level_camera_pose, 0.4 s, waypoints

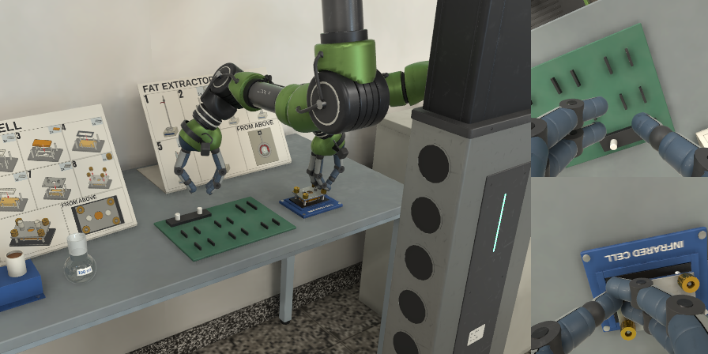R 169 623 1379, 0 100 1, -88 0 -48, 0, tips 0 -6 144, 12 -2 144, -12 8 147. L -128 542 1178, -1 100 0, -99 -1 -14, 20, tips 0 19 145, 12 -18 147, -12 -18 147. Base. Camera 681, 1 40 92, 100 -2 0
R542656595500600501412500452000t500500500i500500500m500500500 L468635544499600500401499486020t500500500i500500500m500500500 B500500500

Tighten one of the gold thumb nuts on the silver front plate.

R542655594500600500412500452000t500495499i500512502m500503498 L468636545500600500401500486019i500501500
